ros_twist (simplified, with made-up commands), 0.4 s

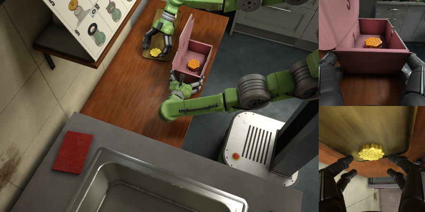R 699 39 857, 16 63 -76, -97 25 0, 72, tips 18 -46 147, 18 42 146, -18 42 147, -18 -43 147. L 507 122 848, 1 -95 -31, -100 -1 0, 114, tips 18 65 147, 18 -64 147, -18 -65 148, -18 65 148. Base. Camera 342 874 1831, 19 -49 -85, -93 -37 0

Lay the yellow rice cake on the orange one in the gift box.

right_twist: {linear: {x: 0.000, y: 0.000, z: -0.015}, angular: {x: 0.00, y: 0.00, z: 0.00}}
right_gripper: {position: 0.035}
right_thumb: {thumb_x: 0.000, thumb_y: 0.042, thumb_z: -0.005}
right_index: {index_x: 0.000, index_y: -0.058, index_z: -0.010}
right_middle: {middle_x: 0.000, middle_y: -0.057, middle_z: -0.010}
right_ring: {ring_x: 0.000, ring_y: 0.058, ring_z: -0.010}
left_twist: {linear: {x: 0.000, y: 0.000, z: 0.000}, angular: {x: 0.00, y: 0.00, z: 0.00}}
left_gripper: {position: 0.099}
left_thumb: {thumb_x: 0.000, thumb_y: 0.000, thumb_z: 0.000}
left_index: {index_x: 0.000, index_y: 0.000, index_z: 0.000}
left_middle: {middle_x: 0.000, middle_y: 0.000, middle_z: 0.000}
left_ring: {ring_x: 0.000, ring_y: 0.000, ring_z: 0.000}
cmd_vel: {linear: {x: 0.000, y: 0.000}, angular: {z: 0.000}}
